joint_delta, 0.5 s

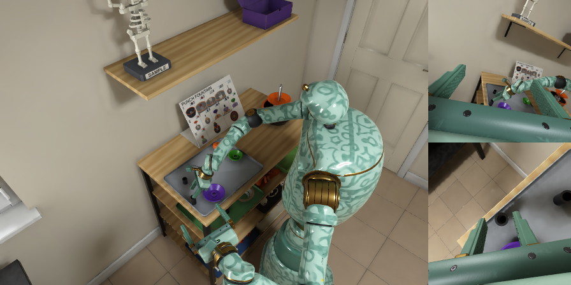R joints 75 2 -103 62 72 -55 -119, 567 61 97, 44 25 -86, 50 -87 0, 44. L joints -4 54 51 112 -82 83 -51, 383 422 498, 70 -71 -7, -69 -70 17, 110. Torso joints 458. Base. Camera 182 870 1289, 22 -68 -70, -96 -27 -4

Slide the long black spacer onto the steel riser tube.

R490491499479493514490500 L500500500499501500499500
